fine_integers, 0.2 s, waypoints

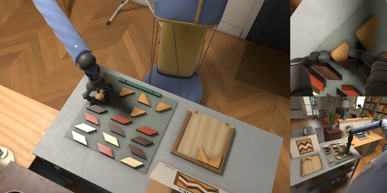R 599 -424 29, 1 0 -100, -51 86 0, 45, tips 0 -35 158, 15 33 160, -15 33 160. Camera 1303 -52 1411, -48 -7 -88, -18 98 2
59937,-42398,2947,-8317,30207,-31,4499,0,-3456,15850,1517,3304,16013,-1517,3281,15963

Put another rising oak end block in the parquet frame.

59937,-42398,4447,-8369,30249,-115,2946,0,-3250,15748,1517,3177,15985,-1517,3073,15976
